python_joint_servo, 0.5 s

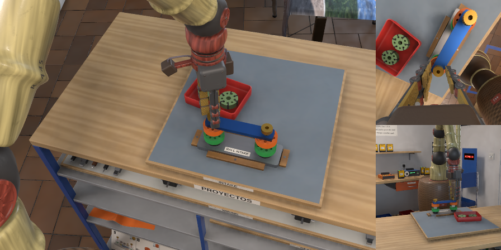R joints 1 10 35 95 0 40 52, 562 -12 130, 0 0 -100, -80 -60 0, 33. Torso joints 259. Camera 9 -295 868, 53 34 -78, 44 -90 -9
arm.servo_j([0.026, 0.181, 0.604, 1.656, 0.002, 0.694, 0.899])
arm.gripper.move(0.033)
torso.move(0.259)

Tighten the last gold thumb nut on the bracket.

arm.servo_j([0.025, 0.183, 0.603, 1.654, 0.002, 0.697, -0.330])
